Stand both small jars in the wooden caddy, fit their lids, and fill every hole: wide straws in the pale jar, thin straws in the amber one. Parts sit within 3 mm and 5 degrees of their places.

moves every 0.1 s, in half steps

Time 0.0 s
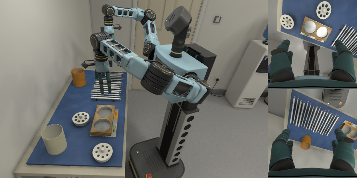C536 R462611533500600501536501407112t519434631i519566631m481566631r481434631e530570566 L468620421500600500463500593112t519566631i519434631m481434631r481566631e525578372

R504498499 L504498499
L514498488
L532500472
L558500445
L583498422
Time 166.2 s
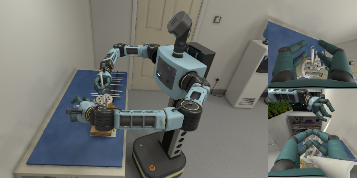C536 R465633424499515401400497500000t518495631i519508631m481509630r481493630e481629553 L444628382433538564514422561028t519522631i519478631m481478631r481522631e557608360

L485508519499498501500t500495499i500506499m500506499r500494499
L482508522t500497500i500503500m500503500r500497500
L486508520t500494498i500508498m500508498r500492498
L492504514t500501500i500499500m500499500r500501500
L495504511t500501501i500499501m500499501r500501501
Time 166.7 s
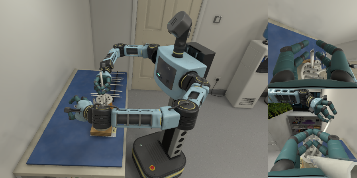C536 R465633424499515401400497500000t518495631i519508631m481509630r481493630e481629553 L441629386432538563514423562017t519517630i519484630m481484630r481516630e555608361

L495502509t500502501i500497501
L495502509
hold
hold
hold
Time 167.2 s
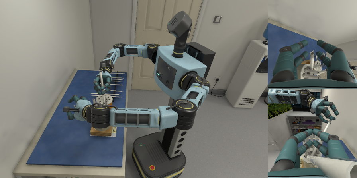C536 R465633424499515401400497500000t518495631i519508631m481509630r481493630e481629553 L440630387432538563514423562022t519519631i519481631m481481631r481519631e554609362

hold
Lt500495500i500504500m500505500r500495500
hold
Lt500495500i500504500m500506500r500494500
Lt500495500i500504500m500506500r500494500
Lt500495500i500504500m500506500r500494500
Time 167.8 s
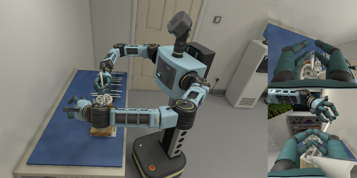C536 R465633424499515401400497500000t518495631i519508631m481509630r481493630e481629553 L440630387432538563514423562010t519512631i519486631m481487632r481513632e554609362

Lt500495500i500504500m500501499r500500499
Lt500495500i500504500m500500499r500500499
Lt500495500i500504500
Lt500496500i500504500
Li500504500
Li500505500
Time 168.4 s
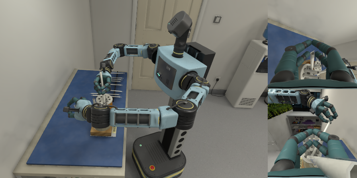C536 R465633424499515401400497500000t518495631i519508631m481509630r481493630e481629553 L440630387432538563514423562000t519505631i519491631m481486631r481514631e554609362

Lt500498499i500502499m500504499r500497499
Lt500497498i500503498r500496498
Lm500505498
Lt500497499r500496499
hold
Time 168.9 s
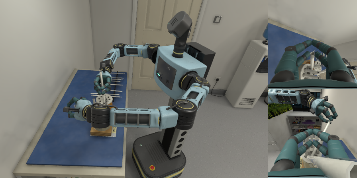C536 R465633424499515401400497500000t518495631i519508631m481509630r481493630e481629553 L440630387432538563514423562000t519505631i519492631m481487631r481513631e554609362

Rt500500499i500498499m500501500r500499500 Lm500504499
Rt500493499i500504499m500505500r500495500
Rt500487500i500511500m500509501r500489501
Rt500486500i500512500m500510501r500488501
hold
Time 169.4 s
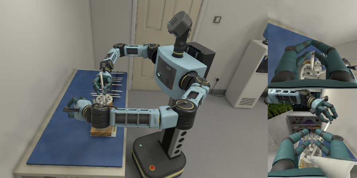C536 R465633424499515401400497500019t519482631i519517631m481517631r481483631e481629553 L440630387432538563514423562000t519504631i519491631m481487631r481513631e554609362

Rt500496500
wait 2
Rt500501500i500499500
R503500503503500500500i500499500
R504502504508498500500
R504504507513498501500
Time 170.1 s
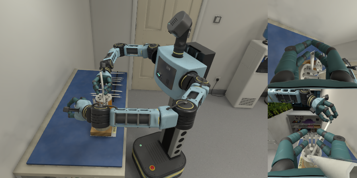C536 R465633424500517401400497500023t519480631i519519631m481520631r481480631e481629553 L440630387432538563514423562000t519504631i519491631m481487631r481513631e554609362

R504506507516496501500
R504506510518496501500
R503506511521496498500
R504508513523496500500
R504506513524496501500
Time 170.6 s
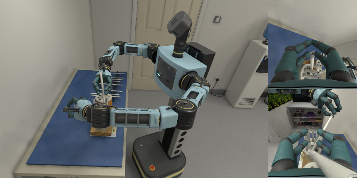C536 R465635426503531405400498496023t519480631i519519631m481520631r481480631e480625553 L440630387432538563514423562000t519504631i519491631m481487631r481513631e554609362

R504506513524496501500
R503506514525496499500
R503506514523496500500
R504506513521496501500
R506504511518496501500
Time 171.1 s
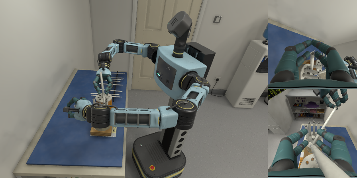C536 R466637429505547412400499493023t519480631i519519631m481520631r481480631e479621552 L440630387432538563514423562000t519504631i519491631m481487631r481513631e554609362

R504502510514496500500 Lt500498499
R503500508511498500500
hold
Li500503499
R501500501
hold
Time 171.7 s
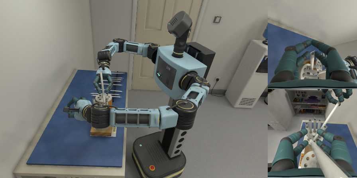C536 R466638430506552415400499492023t519480631i519519631m481520631r481480631e479619551 L440630387432538563514423562000t519504631i519491631m481487631r481513631e554609362

hold
Rt500505500i500495500m500494500r500506500
hold
Rt500505500i500495500m500494500r500506500
Rt500505500i500495500m500494500r500506500
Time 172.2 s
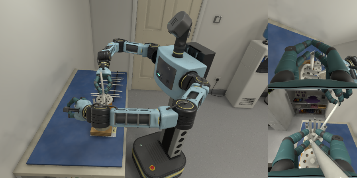C536 R466638430506552415400499492014t519485631i519515631m481515631r481485631e479619551 L440630387432538563514423562000t519504631i519491631m481487631r481513631e554609362

Rt500505500i500495500m500494500r500506500
Rt500505500i500495500m500499499r500501499
Rt500505500i500495500
Rt500505500i500495500
Rt500505500i500495500
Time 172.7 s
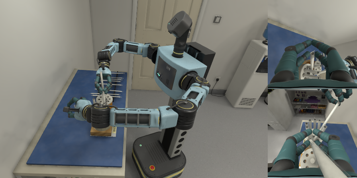C536 R466638430506552415400499492000t518493631i519508631m481514631r481486631e479619551 L440630387432538563514423562000t519504631i519491631m481487631r481513631e554609362

Rt500501499i500497499m500495499r500505499
hold
Rt500502499i500496498m500494499r500506499
hold
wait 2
R502488507t500502499
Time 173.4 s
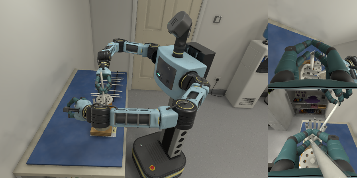C536 R466638430506552415400499492000t518494631i519507631m481513632r481487632e479619551 L440630387432538563514423562000t519504631i519491631m481487631r481513631e554609362

R499478513
R496468518
R496464521503500500500 L503500503
R499462524507500501500
R500458523516502504500e501464501
